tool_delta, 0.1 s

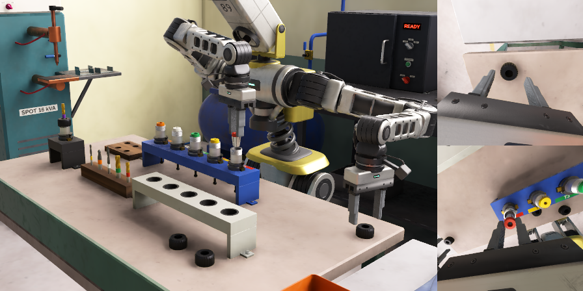R 48 368 1409, 0 100 0, -53 0 85, 24. L 345 511 1164, -1 100 0, -89 0 -45, 63. Base. Camera 561, 0 28 96, 100 0 0

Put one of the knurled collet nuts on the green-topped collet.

R500500509500500500476 L501498507
